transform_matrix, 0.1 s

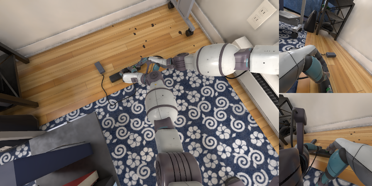R 862 76 58, -13 73 -67, 98 19 2, 119, tips 21 -14 152, 30 130 154, 6 130 155. L 932 178 63, 80 2 -60, 2 -100 -1, 9, tips 21 -38 153, 23 -80 154, 9 -55 79. Camera 530 215 844, 27 -7 -96, -40 -92 -5
right matrix: -0.144 0.981 -0.131 0.862 0.656 0.194 0.729 0.076 0.740 0.019 -0.672 0.058; gripper: 0.119; thumb: 0.021 -0.014 0.152; index: 0.030 0.130 0.154; middle: 0.006 0.130 0.155
left matrix: 0.596 0.024 0.803 0.932 0.008 -1.000 0.024 0.178 0.803 -0.008 -0.596 0.063; gripper: 0.009; thumb: 0.021 -0.038 0.153; index: 0.023 -0.080 0.154; middle: 0.009 -0.055 0.079

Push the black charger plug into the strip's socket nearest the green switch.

right matrix: -0.124 0.982 -0.145 0.859 0.662 0.191 0.725 0.076 0.739 -0.006 -0.673 0.053; middle: 0.003 0.127 0.156
left matrix: 0.603 0.024 0.798 0.933 0.009 -1.000 0.023 0.178 0.798 -0.007 -0.603 0.061; gripper: 0.000; thumb: 0.024 -0.062 0.145; index: 0.027 -0.057 0.146
